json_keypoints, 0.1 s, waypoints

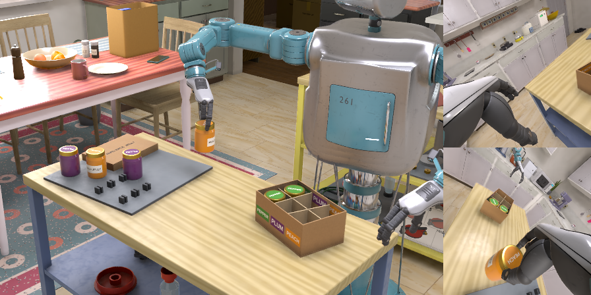R 363 -412 211, 0 -1 -100, 73 68 -1, 33, tips 16 14 124, 14 80 125, 6 45 63. L 647 244 172, -3 -27 -96, -87 47 -11, 84, tips 15 3 124, 21 -96 125, 4 -96 125. Base. Camera 1801 423 854, -81 -44 -40, -48 88 1
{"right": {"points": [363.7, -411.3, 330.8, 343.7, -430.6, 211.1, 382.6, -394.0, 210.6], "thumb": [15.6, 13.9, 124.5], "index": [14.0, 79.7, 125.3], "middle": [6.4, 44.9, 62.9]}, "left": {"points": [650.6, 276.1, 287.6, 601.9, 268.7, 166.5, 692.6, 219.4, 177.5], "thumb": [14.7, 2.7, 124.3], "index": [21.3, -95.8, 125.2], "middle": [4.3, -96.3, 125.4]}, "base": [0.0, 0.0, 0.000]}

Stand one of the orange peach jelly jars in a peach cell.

{"right": {"points": [407.6, -262.8, 330.8, 391.3, -273.7, 210.9, 423.2, -252.6, 210.8], "thumb": [17.0, 38.7, 119.6], "index": [17.0, 54.9, 120.5], "middle": [6.4, 44.0, 64.1]}, "left": {"points": [651.2, 277.2, 288.2, 602.5, 269.4, 167.2, 692.8, 220.4, 178.1], "thumb": [14.8, 2.6, 124.4], "index": [21.2, -95.1, 125.1], "middle": [4.6, -96.4, 125.3]}, "base": [-0.1, -0.2, 0.000]}
